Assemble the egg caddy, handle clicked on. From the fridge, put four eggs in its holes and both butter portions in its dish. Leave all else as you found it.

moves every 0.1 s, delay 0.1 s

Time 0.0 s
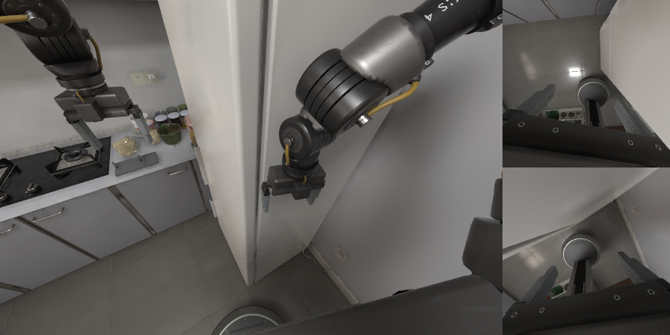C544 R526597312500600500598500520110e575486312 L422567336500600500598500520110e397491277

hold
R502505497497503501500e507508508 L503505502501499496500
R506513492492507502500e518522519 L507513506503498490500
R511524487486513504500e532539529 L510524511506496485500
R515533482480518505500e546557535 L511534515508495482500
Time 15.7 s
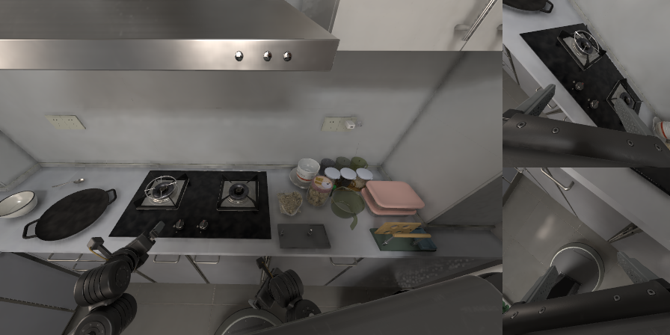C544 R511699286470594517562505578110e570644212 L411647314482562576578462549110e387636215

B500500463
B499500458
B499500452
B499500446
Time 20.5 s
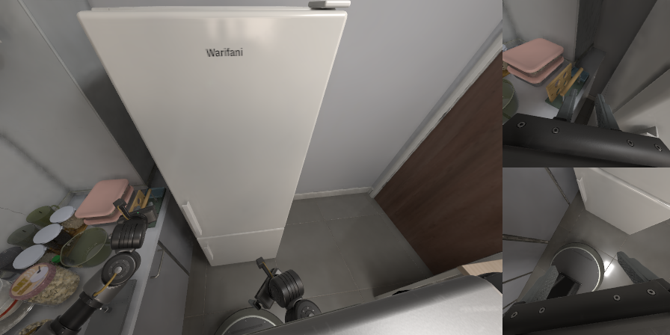C544 R511699286470594517562505578110e570644211 L389653348463550578591504541034e387635233

R501500500 L450524518491512502500
L449529506489512496500
L447533496487513492500
L455531488487511489500
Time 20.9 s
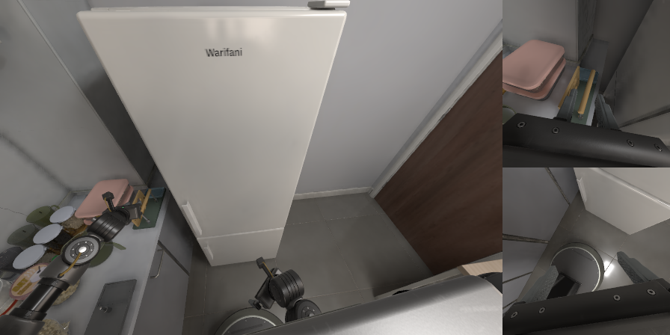C544 R511699286470594517562505578110e569644211 L369663354475559577596510524034e375626235

L467524486489508489500
L481514489492505493500
L492506495496503497500
L500501499499501499500
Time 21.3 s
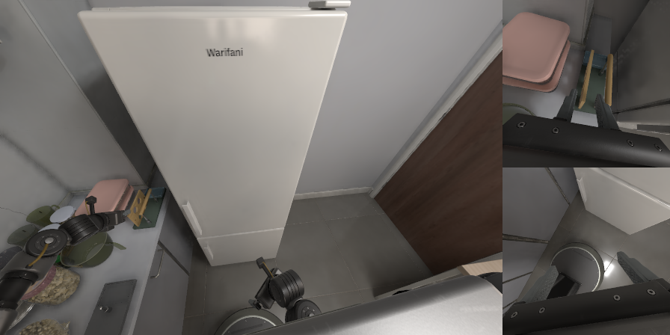C544 R511699286470594517562505578110e570644211 L357671349490570570599500514034e369619237

L501500500
hold
L500502501
L500506504
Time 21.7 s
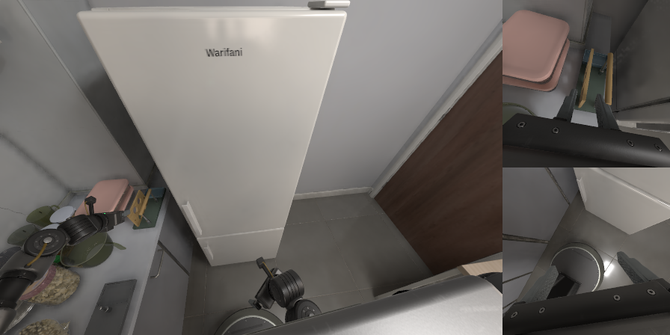C544 R511699286470594517562505578110e569644211 L357671349491571570599500513034e368618237

L500512508
L500519512
L499523514
L500523514
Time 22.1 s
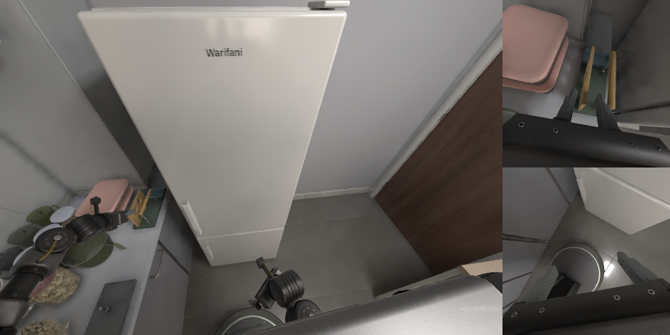C544 R511699286470594517562505578110e569644211 L357677353491571570599500513034e370620241

L499519512
L499513508
L500508504
hold
